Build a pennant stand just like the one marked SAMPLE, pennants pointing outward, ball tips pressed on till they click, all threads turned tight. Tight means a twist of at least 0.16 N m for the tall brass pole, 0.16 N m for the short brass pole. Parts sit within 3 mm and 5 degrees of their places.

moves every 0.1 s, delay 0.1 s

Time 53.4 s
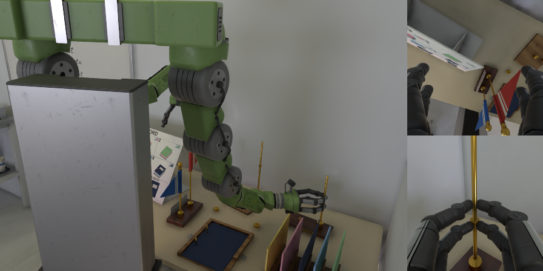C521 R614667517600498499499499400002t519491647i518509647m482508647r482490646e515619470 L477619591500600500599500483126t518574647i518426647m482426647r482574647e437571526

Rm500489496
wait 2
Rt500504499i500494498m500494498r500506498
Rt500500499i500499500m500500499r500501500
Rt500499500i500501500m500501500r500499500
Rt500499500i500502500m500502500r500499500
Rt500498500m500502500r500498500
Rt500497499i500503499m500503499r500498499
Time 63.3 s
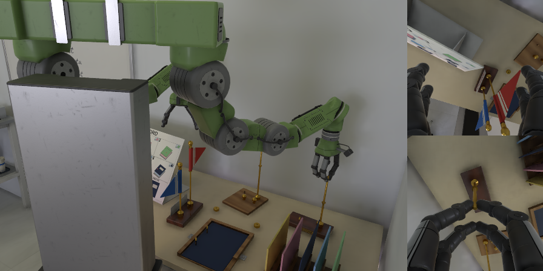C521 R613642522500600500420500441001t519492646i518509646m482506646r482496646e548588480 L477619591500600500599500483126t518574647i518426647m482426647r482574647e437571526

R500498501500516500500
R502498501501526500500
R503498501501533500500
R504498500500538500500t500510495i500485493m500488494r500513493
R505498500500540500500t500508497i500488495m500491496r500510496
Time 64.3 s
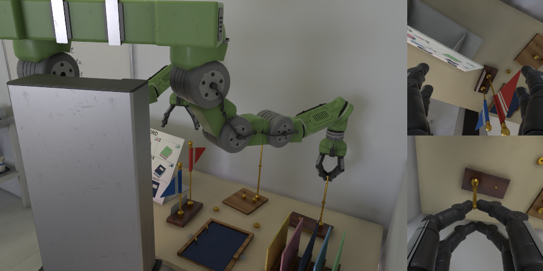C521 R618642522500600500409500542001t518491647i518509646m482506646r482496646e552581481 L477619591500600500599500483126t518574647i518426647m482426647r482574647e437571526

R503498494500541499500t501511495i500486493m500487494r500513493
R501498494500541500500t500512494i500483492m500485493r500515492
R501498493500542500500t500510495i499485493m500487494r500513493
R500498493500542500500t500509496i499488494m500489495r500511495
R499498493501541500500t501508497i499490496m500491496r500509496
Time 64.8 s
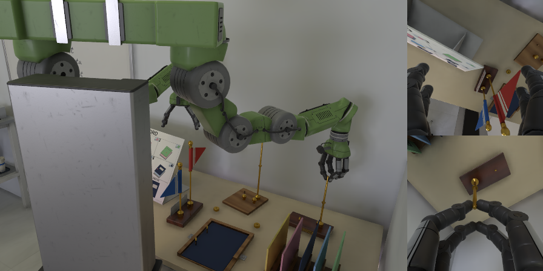C521 R620642520500600500462500592001t518491646i518509646m482506646r482495646e553578480 L477619591500600500599500483126t518574647i518426647m482426647r482574647e437571526

R498498492501541500500t501507497i499491496m500493497r500508496
R497498492500541500500t501509496i499489495m500490495r500510495
R496499493500542500500t501511495i499487494m500488494r500513494
R495499493500542500500t501512494i499485493m500486493r500515493e498504498 Le501498501
R494498494500541500500t501514493i499483492m500484492r500517491e497506497
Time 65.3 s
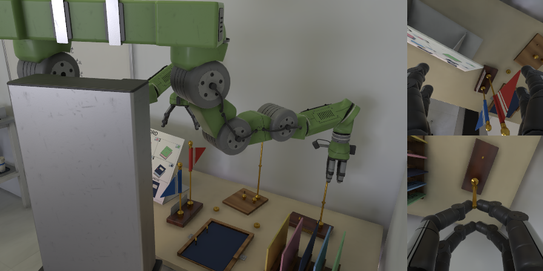C521 R621642516501600500534499594001t518491647i518509646m482506646r482495646e552575478 L477619591500600500599500483126t518574647i518426647m482426647r482574647e437571526

R493499495500541500500t501515493i499481491m500482491r500518490
R492498496501541500500t501515493i499480490m500481490r500519489
R492499497501541500500i499480490e495502498
R491498498500541500500i499480490e496503499
R491498499500542500500i498480490e496501500
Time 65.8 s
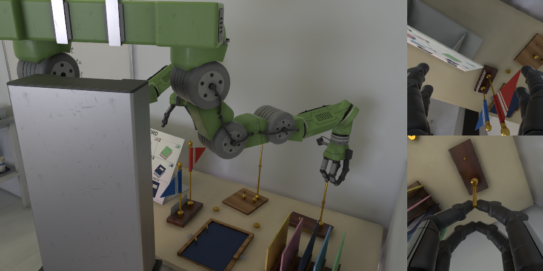C521 R618642514501600501589499547000t518492646i518508646m482506645r482496645e550577476 L477619591500600500599500483126t518574647i518426647m482426647r482574647e437571526

R491498500500542500500i498480490e496500500
R491499501501541500500i498480490e496503500
R491499502501541500500i498480490e496503501
R491498502500541500500i498480490e497498501 Le501499501
R492498503500541500500e498500502
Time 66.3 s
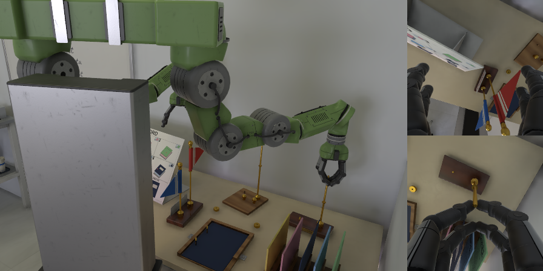C521 R615642513501600500597499474000t518497644i518506645m482506645r482496645e547578475 L477619591500600500599500483126t518574647i518426647m482426647r482574647e437571526

R493499504500541500500i500482491r500520490e498502502
R494499505501541500500
R496498505501541499500e500498503
R496499505500540500500i500481490m500480490r500520489e501498504
R497499504500537500500e502498505
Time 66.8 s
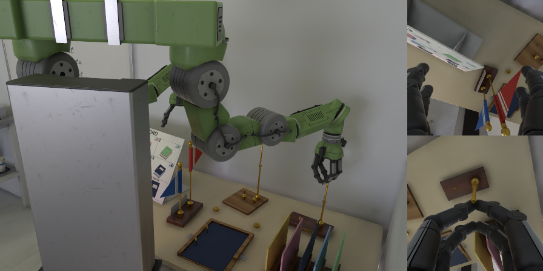C521 R612642516500600500554500416000t519496645i518506646m482506645r482496646e545578476 L477619591500600500599500483126t518574647i518426647m482426647r482574647e437571526

R499499503500529500500
R500499501500516500500
hold
hold
R499499499500500500500t500511494m500481490r500519489
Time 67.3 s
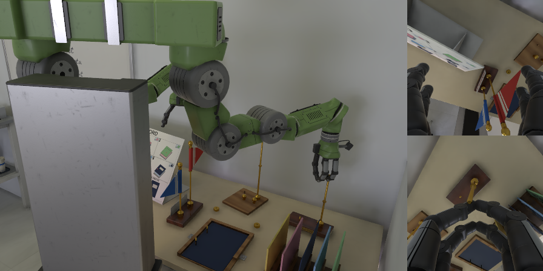C521 R611642518500600500516500401000t518495645i518506646m482506646r482496646e545577477 L477619591500600500599500483126t518574647i518426647m482426647r482574647e437571526

Ri500482490
Rt500510494i500483490m500482490r500518489
hold
Rt500509494i500484490r500517489
Rm500483490r500517489
Rt500505496i500489493m500488492r500512492
Rt501495500i500502499m500501498r500498498
Rt501485501i500514502m500514501r500485501
Rt500484502i500517503m500516502r500482502
Ri500513503m500513503r500486503
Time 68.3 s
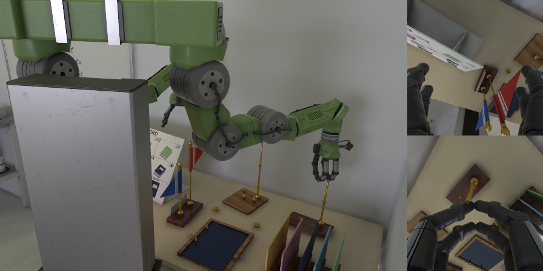C521 R611642518500600500516500401003t518490644i518508644m482509644r482492644e545577477 L477619591500600500599500483126t518574647i518426647m482426647r482574647e437571526

Rt500496501m500506501r500494501
Rt500501501i500501501m500501501
Ri500499500m500499500r500501500
R498495499t500502500
R498491499m500498500r500502500
R498484499t500501500i500499500
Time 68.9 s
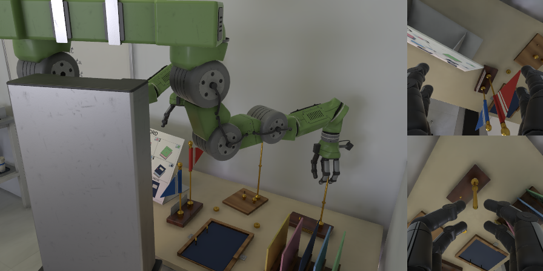C521 R611641518500600500516500401025t518480646i518520647m482521647r482479646e545577477 L477619591500600500599500483126t518574647i518426647m482426647r482574647e437571526

R498477499e502496501 Le501498501
R498477499t500501500i500499500e502496502
R499482499e503495502
R499489499t500501500i500499499m500499500r500501500e503495502
R499495499
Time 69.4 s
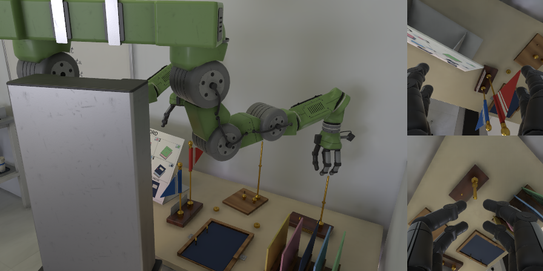C521 R611632518500600500516500401022t518481646i518519647m482519647r482481646e545574477 L477619591500600500599500483126t518574647i518426647m482426647r482574647e437571526

Ri500499500
hold
hold
R498498497500493500500
R499498496500482500500
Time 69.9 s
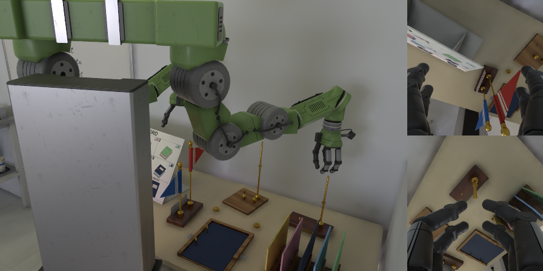C521 R611631518500600500516500401021t518482646i518518647m482518647r482482646e546574477 L477619591500600500599500483126t518574647i518426647m482426647r482574647e437571526

R500499494500469500500
R501500493500457500500
R503499493500449500500
R504499493500445500500
R505499494500444500500
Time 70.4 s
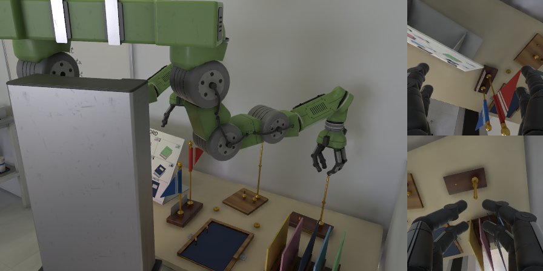C521 R613631515500600500575500434020t518482646i518518647m482518647r482482646e546576476 L477619591500600500599500483126t518574647i518426647m482426647r482574647e437571526

R506499496500443500500
R507498497500443500500
R507498499500443500500
R507499501500443500500
R507499503500443500500
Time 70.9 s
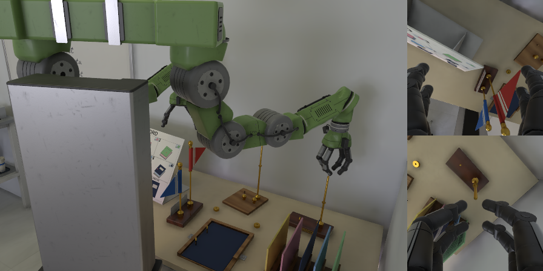C521 R617631514500600500595500530020t518482646i518518647m482518647r482482646e549579476 L477619591500600500599500483126t518574647i518426647m482426647r482574647e437571526

R506499504500443500500
R504498505500443500500
R502499507500442500500
R501498508500443499500
R499498507500443499500
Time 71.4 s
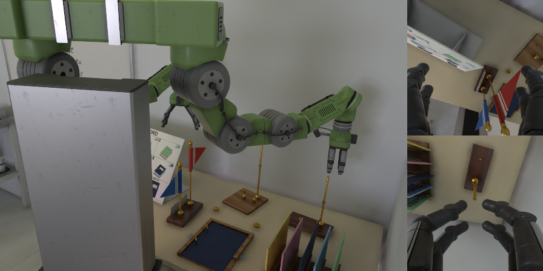C521 R620632517500600500524500597020t518482646i518518647m482518647r482482646e553580479 L477619591500600500599500483126t518574647i518426647m482426647r482574647e437571526

R497498507500443500500
R496498507500443500500
R495499507500443500500
R493499506500443500500
R491499505500443500500
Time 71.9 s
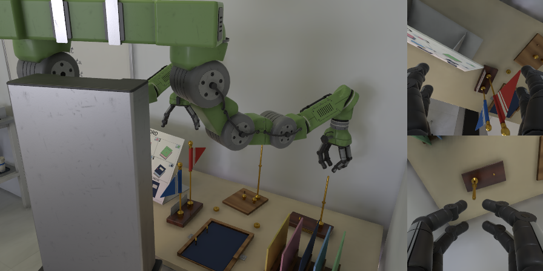C521 R619631521500600501430500571020t518482646i518518647m482518647r482482646e554582481 L477619591500600500599500483126t518574647i518426647m482426647r482574647e437571526

R490499503500443500500
R490499501500443500500
R490498499500444500500
R490499498500447500500
R492499497500456500500
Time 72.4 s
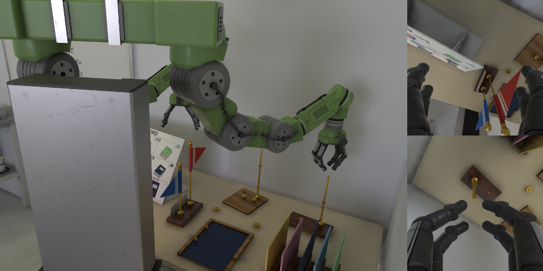C521 R615631523500600501402500478020t518482646i518518647m482518647r482482646e551586482 L477619591500600500599500483126t518574647i518426647m482426647r482574647e437571526

R494499497499466500500
R496499498500480500500
R497499498500492500500
hold
R498498499
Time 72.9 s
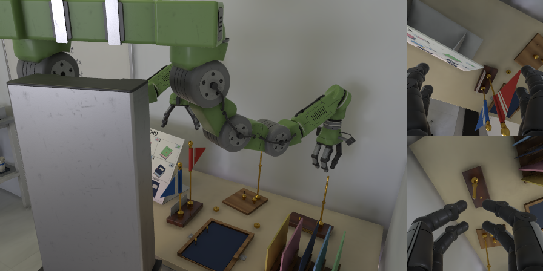C521 R613631522500600500420500440020t518482646i518518647m482518647r482482646e550589481 L477619591500600500599500483126t518574647i518426647m482426647r482574647e437571526

hold
R497495500
R497491501
R495484503
R494478506
R494478505
